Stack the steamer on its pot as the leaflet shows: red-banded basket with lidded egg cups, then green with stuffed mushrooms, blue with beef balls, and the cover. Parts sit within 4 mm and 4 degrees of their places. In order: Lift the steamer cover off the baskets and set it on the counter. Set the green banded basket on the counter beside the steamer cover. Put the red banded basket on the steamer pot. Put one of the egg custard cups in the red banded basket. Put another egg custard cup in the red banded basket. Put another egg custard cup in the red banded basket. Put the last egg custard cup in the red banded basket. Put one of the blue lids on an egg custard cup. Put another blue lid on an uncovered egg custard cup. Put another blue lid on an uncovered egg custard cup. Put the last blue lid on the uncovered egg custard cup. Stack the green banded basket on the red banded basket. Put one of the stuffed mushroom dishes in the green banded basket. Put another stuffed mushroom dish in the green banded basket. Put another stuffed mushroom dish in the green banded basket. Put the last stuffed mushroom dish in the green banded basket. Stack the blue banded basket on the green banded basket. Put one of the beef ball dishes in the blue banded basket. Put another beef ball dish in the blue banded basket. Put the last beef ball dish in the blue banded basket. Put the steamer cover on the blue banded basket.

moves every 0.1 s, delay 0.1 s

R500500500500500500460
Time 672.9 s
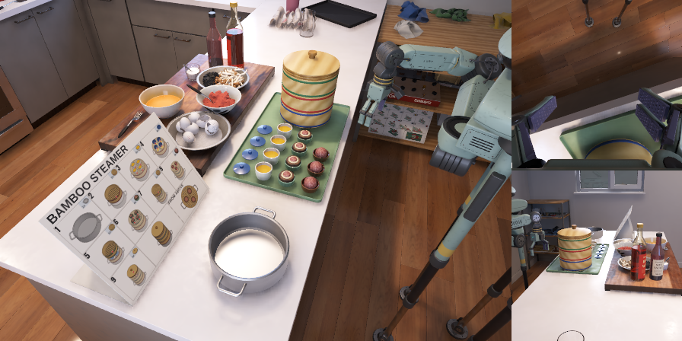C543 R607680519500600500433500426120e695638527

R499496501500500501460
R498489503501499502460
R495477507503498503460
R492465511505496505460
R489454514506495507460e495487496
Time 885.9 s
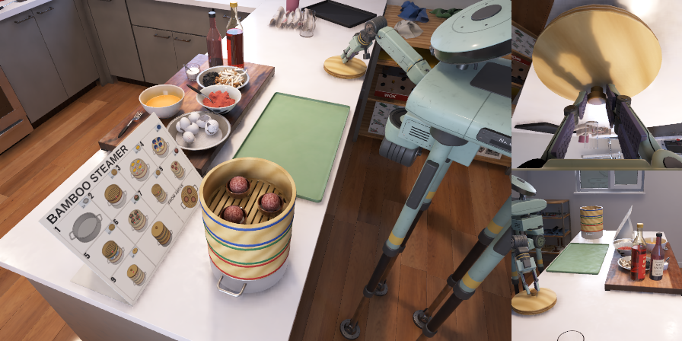C543 R611681648479581555407500464031e666664542

R500495500
R500489500
R499484500
R499483500
R500488500
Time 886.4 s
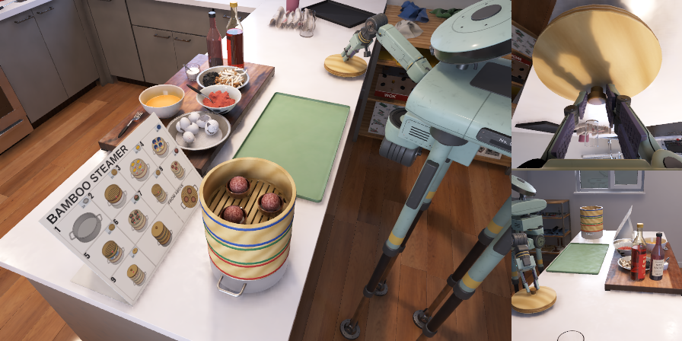C543 R611677648479581555407500464030e665662542

hold
hold
R500499500
hold
R498498495500499500500
R496496489500497500500
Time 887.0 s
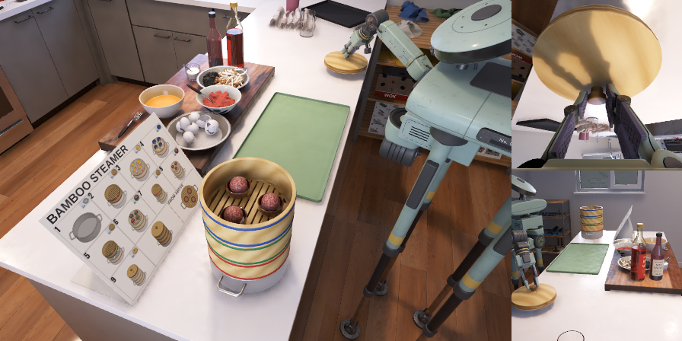C543 R611674648479581555407500464030e664661542

R491492476500495500500
R485489465500493500500
R481487455500492500500
R479486451499491500500
R478485449499490500500
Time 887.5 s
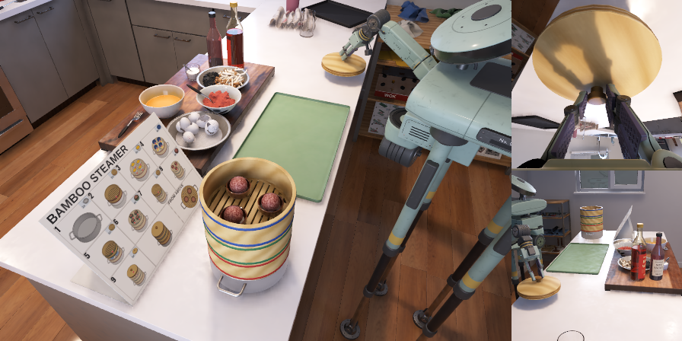C543 R604670632473580553411500455030e670660538

R478484448499490500500e511499491
R479485449499490500500
R478485449499490500500
R478485448499490500500
R478484448500490500500
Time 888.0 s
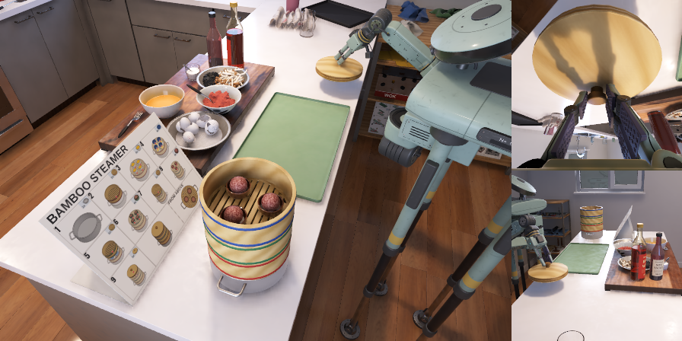C543 R592662606465581547420500440030e676659532

R478485447500490500500
R478485448499490500500
R477485448499490500500
R477484448499490501500
R478484449499490501500
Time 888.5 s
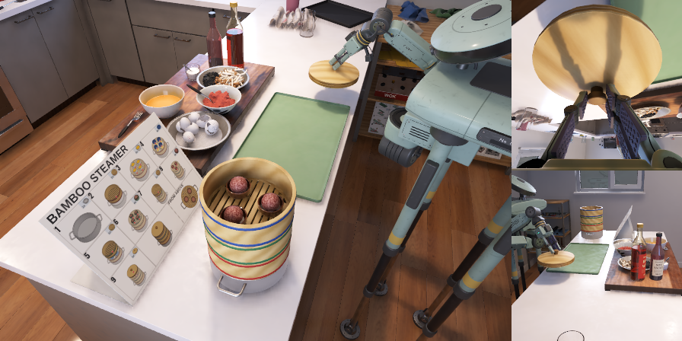C543 R580655579458581541431501427030e678655530

R478484448499489500500
R478485448500490500500
R477484448500490500500
R478484447500490500500
R478484449499490501500
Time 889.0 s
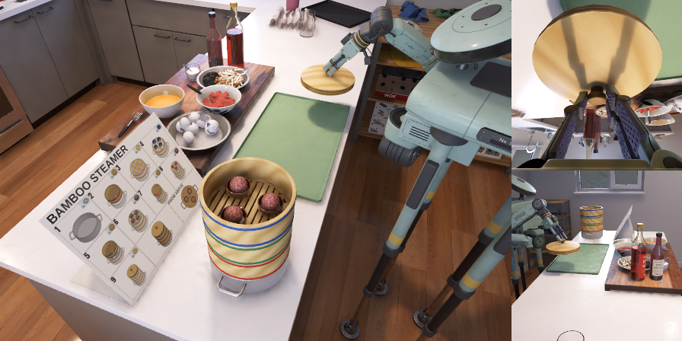C543 R568647553451581533445501416030e674649531

R478485449499490501500e484481504
R477484448499489500500e481477504
R477484447500489500500e479475503
R478484448500490501500
R478485448499490501500e470480507
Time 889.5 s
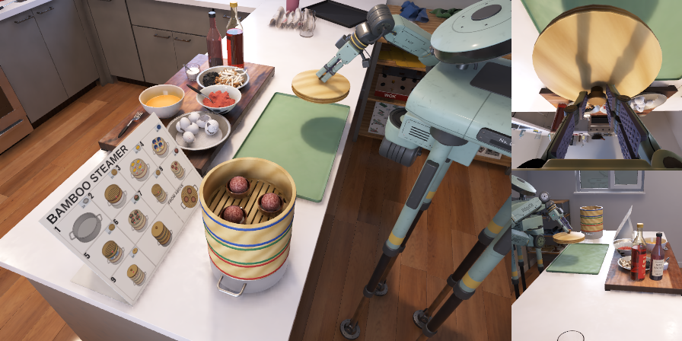C543 R558640529447581524459501409030e665638533

R478484447499490500500e460482513
R477484448499490500500e454483514
R478484448500490501500e450483512
R478484448500490501500e450483508
R478484448500490501500e441485507
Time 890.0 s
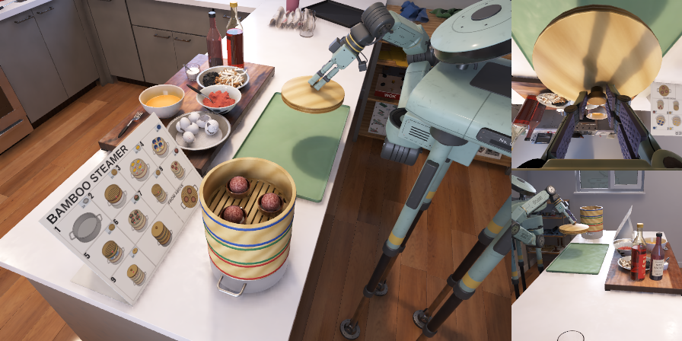C543 R545631500443581514477500403030e645627539

R478485449499490500500e438487503
R478485448499490500500e434487498
R479485448500490500500e438486491
R479485449500490501500e439487486
R478485448500490501500e430493483
